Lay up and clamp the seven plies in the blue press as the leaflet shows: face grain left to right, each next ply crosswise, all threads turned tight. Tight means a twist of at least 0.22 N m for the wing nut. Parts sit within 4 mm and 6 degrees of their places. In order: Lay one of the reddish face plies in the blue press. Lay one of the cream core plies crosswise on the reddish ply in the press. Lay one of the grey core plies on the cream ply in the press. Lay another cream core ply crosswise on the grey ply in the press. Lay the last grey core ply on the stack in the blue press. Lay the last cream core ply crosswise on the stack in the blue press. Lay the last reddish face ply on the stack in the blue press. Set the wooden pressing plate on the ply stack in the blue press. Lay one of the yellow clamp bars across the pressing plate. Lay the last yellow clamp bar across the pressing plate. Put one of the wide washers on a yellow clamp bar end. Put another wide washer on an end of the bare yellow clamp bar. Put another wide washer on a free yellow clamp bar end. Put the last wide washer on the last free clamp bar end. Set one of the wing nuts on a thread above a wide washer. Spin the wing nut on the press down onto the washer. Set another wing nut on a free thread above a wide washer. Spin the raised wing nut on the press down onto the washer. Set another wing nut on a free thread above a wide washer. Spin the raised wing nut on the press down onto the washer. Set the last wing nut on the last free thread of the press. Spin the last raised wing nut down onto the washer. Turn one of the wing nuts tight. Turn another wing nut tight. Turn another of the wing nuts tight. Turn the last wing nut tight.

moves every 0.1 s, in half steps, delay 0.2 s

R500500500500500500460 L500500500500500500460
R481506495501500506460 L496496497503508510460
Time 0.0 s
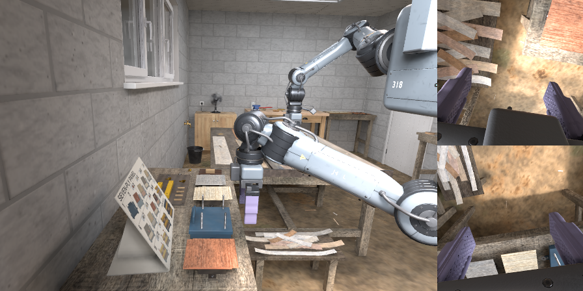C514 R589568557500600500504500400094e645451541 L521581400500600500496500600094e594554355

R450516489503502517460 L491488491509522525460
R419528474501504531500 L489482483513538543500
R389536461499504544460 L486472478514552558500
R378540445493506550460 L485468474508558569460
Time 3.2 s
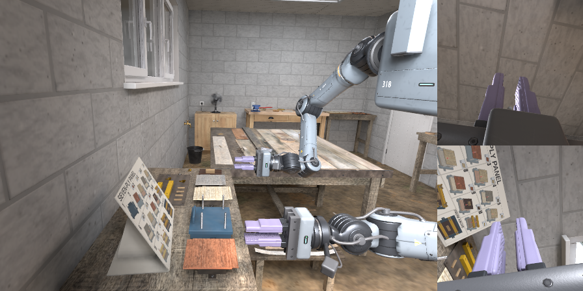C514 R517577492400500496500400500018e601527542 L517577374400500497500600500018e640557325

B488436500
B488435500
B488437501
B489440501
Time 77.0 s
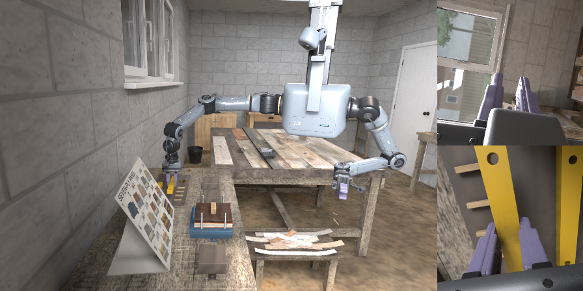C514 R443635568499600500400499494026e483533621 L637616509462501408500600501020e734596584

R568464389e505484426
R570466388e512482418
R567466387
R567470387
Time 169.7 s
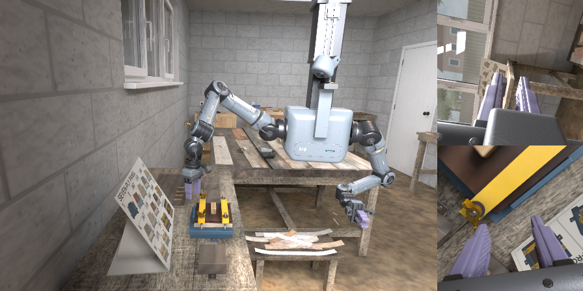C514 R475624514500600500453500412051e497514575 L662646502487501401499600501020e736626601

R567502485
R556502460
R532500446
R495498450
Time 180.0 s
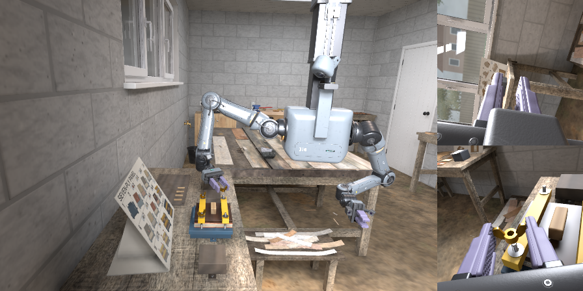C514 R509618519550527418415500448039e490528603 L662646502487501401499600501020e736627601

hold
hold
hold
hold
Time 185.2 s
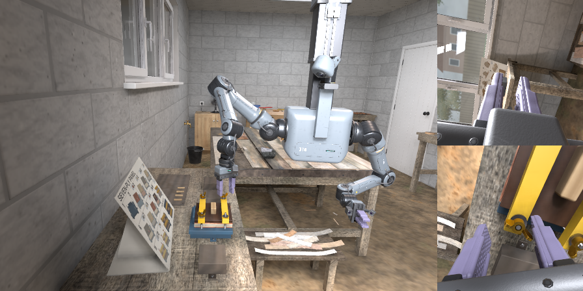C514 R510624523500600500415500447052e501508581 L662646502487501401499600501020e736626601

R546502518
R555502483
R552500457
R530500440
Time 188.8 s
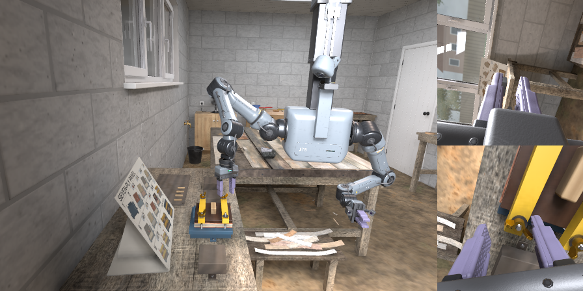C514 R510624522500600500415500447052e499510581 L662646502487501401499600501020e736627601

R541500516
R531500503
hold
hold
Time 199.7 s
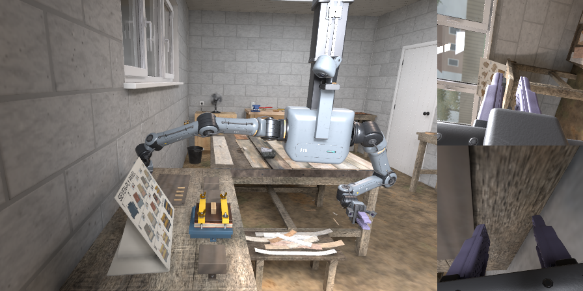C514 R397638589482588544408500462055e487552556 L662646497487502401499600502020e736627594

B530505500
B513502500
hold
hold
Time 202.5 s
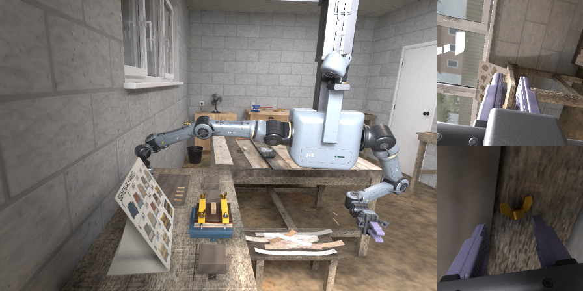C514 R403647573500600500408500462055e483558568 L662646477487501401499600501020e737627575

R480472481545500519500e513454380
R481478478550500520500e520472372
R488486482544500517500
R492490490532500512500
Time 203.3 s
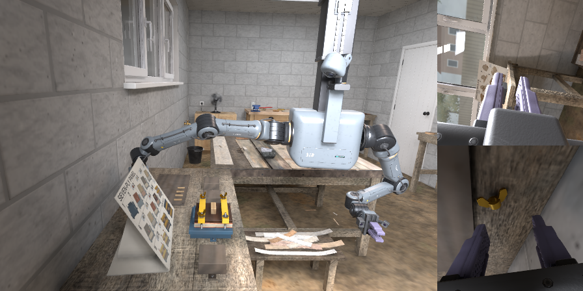C514 R398639568483589543408500462055e488551538 L662646477487501401499600501020e737627575

hold
hold
hold
R511506503487500493500
R526512506471500489500
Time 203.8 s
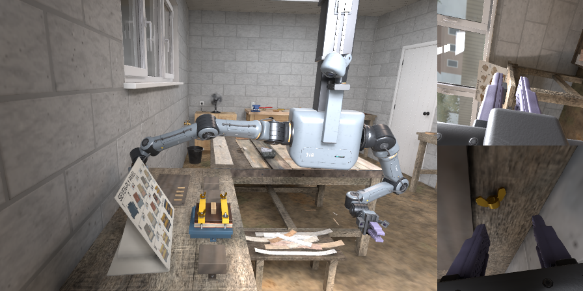C514 R398638568482588544407500462055e488551537 L662646477487501401499600501020e737627575

R543520511455500481500e487468571
R552524512446500477500e483486597
R547524510453500481500e485506588
R532522505467500486500
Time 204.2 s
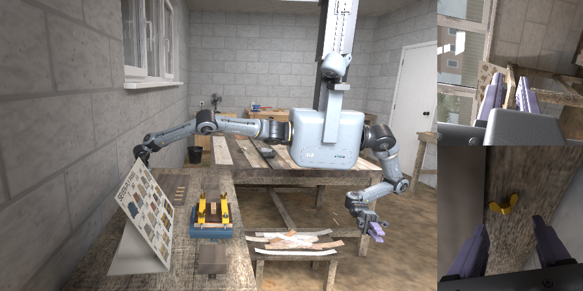C514 R403641569489596525408500462055e486546545 L662646477487501401499600501020e737627575

R516520500484500493500
R505520497
R499512498
R498504501
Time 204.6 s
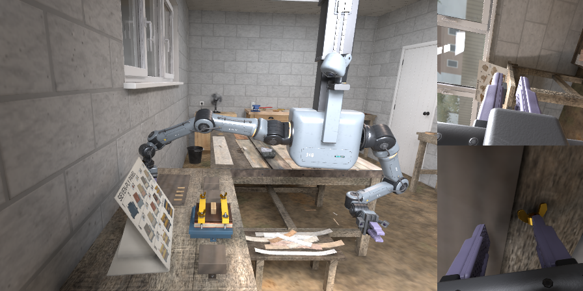C514 R410645571500600500407500462055e484548559 L662646477487501401499600501020e737627575

R490502506
R480502509
R474502510
R474502510
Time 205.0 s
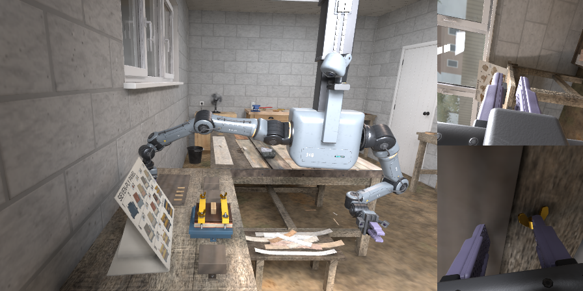C514 R409647571500600500408500462055e484550561 L662646477487501401499600501020e737627575

R474504510
R477500508
R485488506505500502500
R490476499515500506500
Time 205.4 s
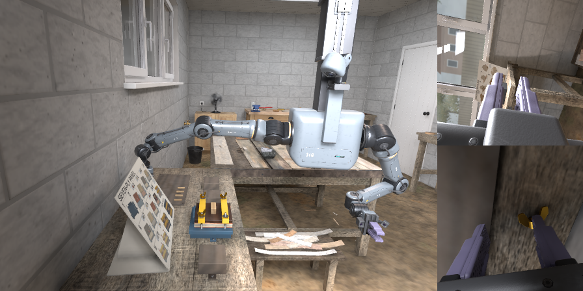C514 R403647572500600500408500462055e483558568 L662646477487501401499600501020e737627575

R486468487530500513500
R484472479546500520500
R487480477550500520500e521470369
R492486482543500515500e520496397
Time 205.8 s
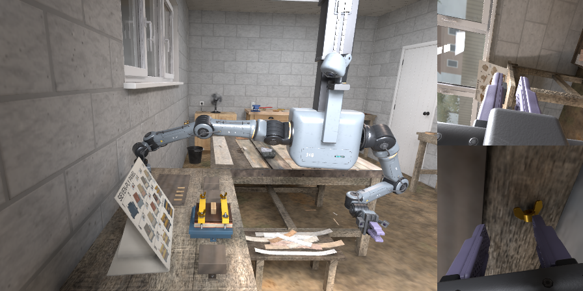C514 R400642573495599512407500462055e483554561 L662646477487501401499600501020e737627575

R495488491529500511500
R496492497516500507500
R497496499506500503500
hold
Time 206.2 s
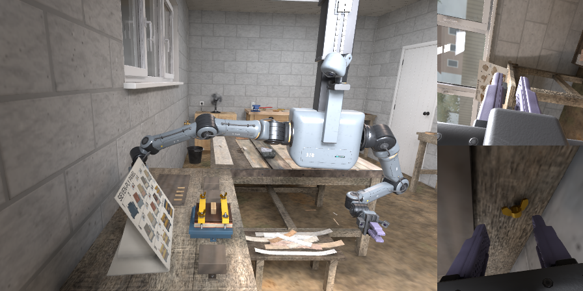C514 R398639569483590541408500462055e487551539 L662646477487501401499600501020e737627575

hold
R490502503
R482502508
R484502509500502500500
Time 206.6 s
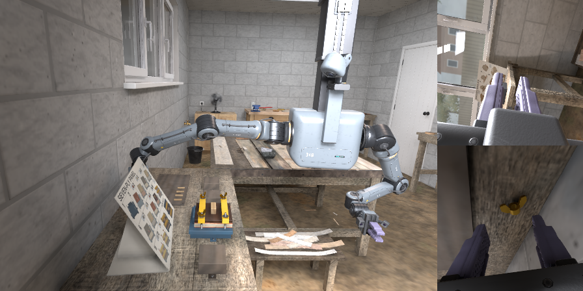C514 R398638569482588543407500462055e488551537 L662646477487501401499600501020e737627575

hold
R498500501
hold
hold
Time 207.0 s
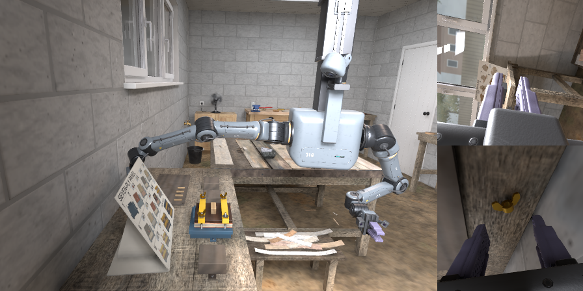C514 R395639570483588544407500463055e486554541 L662646477487501401499600501020e737627575

hold
R500518500
R500534500500498500500
R501538502
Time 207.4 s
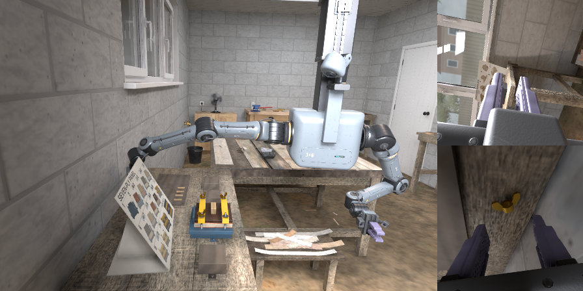C514 R394639570482588543407500463055e486555541 L662646477487501401499600501020e737627575

R500534500
R500528500
R500522500
R500514500
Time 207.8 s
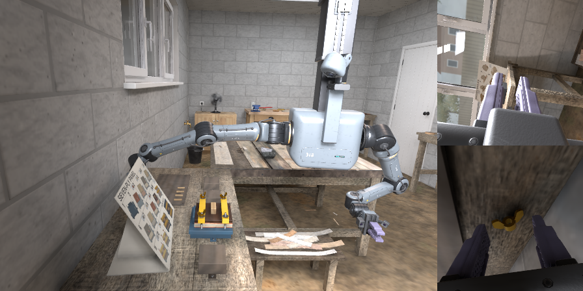C514 R395647570482588543408500462055e486560543 L662646477487501401499600501020e737627575

hold
R500502500500500500500
R500502500500500500460
R500502500500500500460
R500504500500500500460
hold
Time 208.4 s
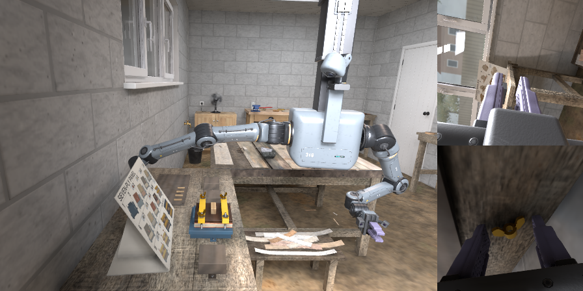C514 R395649570482588544407500462055e485562543 L662646477487501401499600501020e737627575

R503504501500500500460
R503504501500500500490
R503504501500500500490
R503504501500500500490
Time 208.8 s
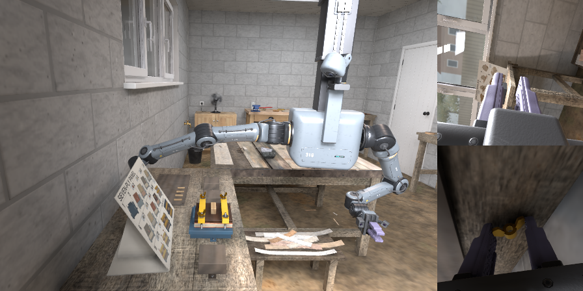C514 R394649570482588544408500462038e485562543 L662646477487501401499600501020e737627575

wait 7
R505486504
R511468508499500498500
R535456513494498497500
R563452518488498495500
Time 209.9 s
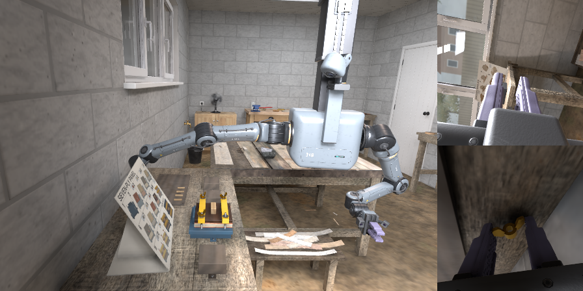C514 R395647570482588544408500462038e486561542 L662646477487501401499600501020e737627575

R589448499482500492500
R607448475474498487500e539390467
R612450451468496484500
R609454437465496483500
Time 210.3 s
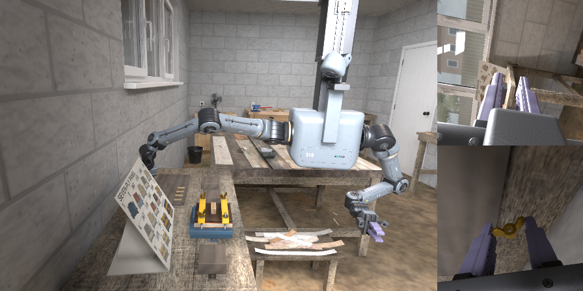C514 R410636571485593533408499461038e490543533 L662646477487501401499600501020e737627575

R605458425462496482500
R603462418462496480500
R603466413463496479500
R601466410464496481500e536436519
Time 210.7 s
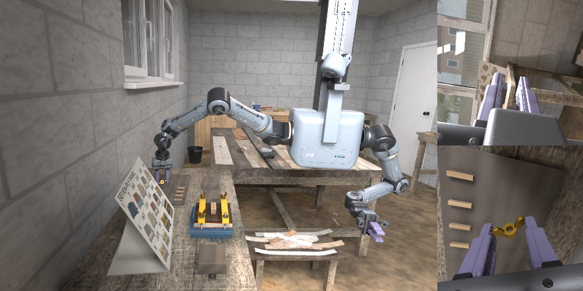C514 R434626557496600506409499458038e500522530 L662646477487501401499600501020e737627575

R601468405464494481500e532442525
R600470403462494480500
R597472403462494480500
R596472401463494479500
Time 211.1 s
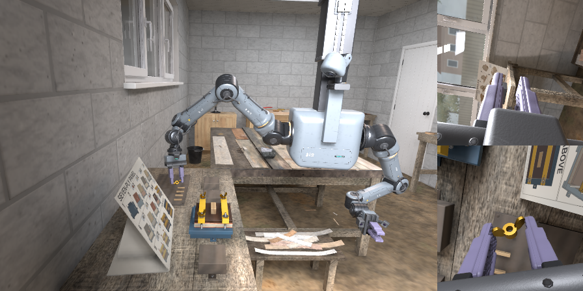C514 R455619537510597480411499455038e508508533 L662646477487501401499600501020e737626575

R598474400462494478500e512484514
R597478398462494478500e506494506
R594482397463494479500
R594484397463494479500
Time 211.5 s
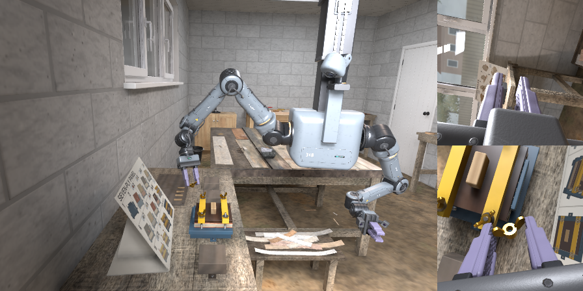C514 R476613516525585454412500452038e513501537 L662646477487501401499600501020e737627575

R592490398462494478500
R590498399462496478500
R583516406466496480500
R573534418471496482500e444562506
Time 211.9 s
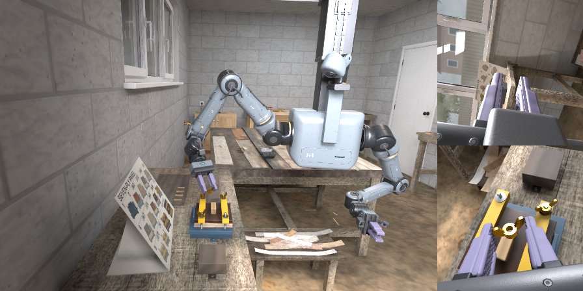C514 R497611494539565435414500449038e511502540 L662646477487501401499600501020e737627575

R548546446482496487500e448564506
R520546475491498496500
R505534493497500499500
hold
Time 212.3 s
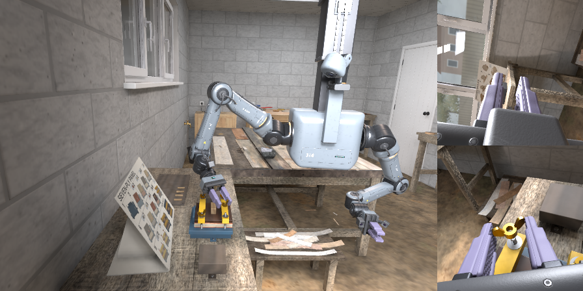C514 R510618479547548426415500447038e501513541 L662646477487501401499600501020e737627575

R500504500
hold
hold
hold
R500502500501500502500
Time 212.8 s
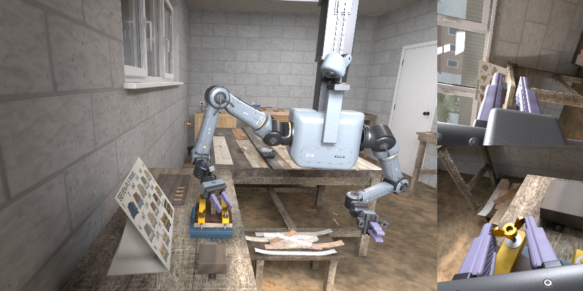C514 R510621479547547425415500447038e498518540 L662646477487501401499600501020e737627575

R501504497500500504500
R501508497
R500510500
R501512502
R500512500
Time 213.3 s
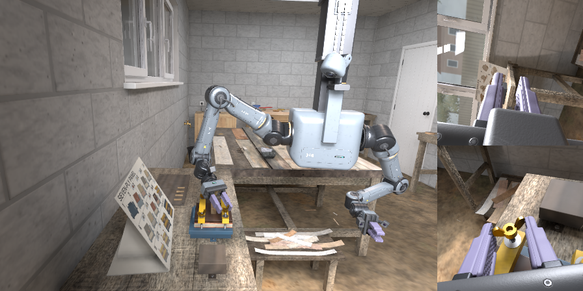C514 R510622479546548425415498447038e499518540 L662646477487501401499600501020e737627575

R500512500
R500510500
R498508501
hold
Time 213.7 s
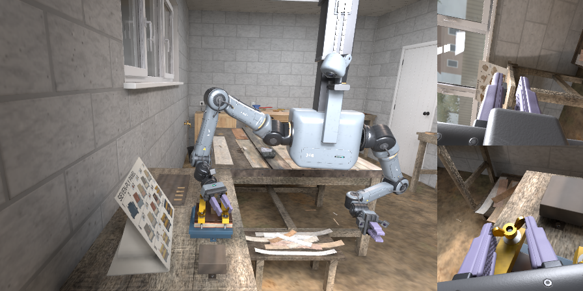C514 R510625479546548425415498447038e497520540 L662646477487501401499600501020e737627575

hold
R500500500
hold
hold
